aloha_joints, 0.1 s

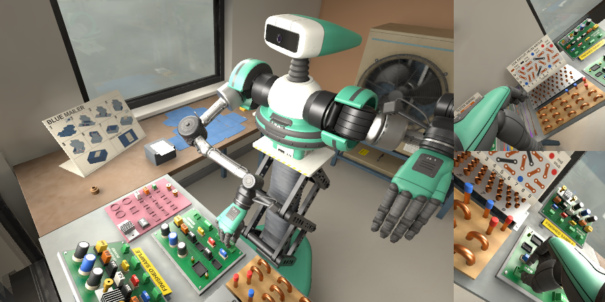R joints 65 14 -96 104 21 -87 95, 403 80 46, 3 1 -100, 100 1 3, 2, tips 15 35 125, 16 60 126, 7 43 69, -10 41 61, -22 40 55. L joints 112 115 -69 130 99 -88 16, 297 420 394, 0 -1 -100, -100 0 0, 96, tips 15 12 123, 21 -106 124, 4 -106 125, -13 -107 122, -28 -104 102. Torso joints 307. Base. Camera 775 449 783, -56 -60 -57, -73 69 0
[1.955, 2.015, -1.203, 2.266, 1.727, -1.537, 0.279, 1.00, 0.015, 0.012, 0.123, 0.021, -0.106, 0.124, 0.004, -0.106, 0.125, -0.013, -0.107, 0.122, -0.028, -0.104, 0.102, 1.139, 0.247, -1.669, 1.820, 0.370, -1.522, 1.655, 0.02, 0.015, 0.035, 0.125, 0.016, 0.060, 0.126, 0.007, 0.043, 0.069, -0.010, 0.041, 0.061, -0.022, 0.040, 0.055, 0.307, 0.000, 0.000, 0.000]

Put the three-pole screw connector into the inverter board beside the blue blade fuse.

[1.955, 2.015, -1.203, 2.267, 1.727, -1.537, 0.280, 1.00, 0.015, 0.012, 0.123, 0.021, -0.106, 0.124, 0.004, -0.106, 0.125, -0.013, -0.107, 0.122, -0.028, -0.104, 0.102, 1.138, 0.252, -1.672, 1.818, 0.379, -1.507, 1.637, 0.00, 0.016, 0.041, 0.123, 0.017, 0.054, 0.124, 0.007, 0.043, 0.069, -0.010, 0.041, 0.061, -0.021, 0.040, 0.055, 0.307, 0.000, 0.000, 0.000]
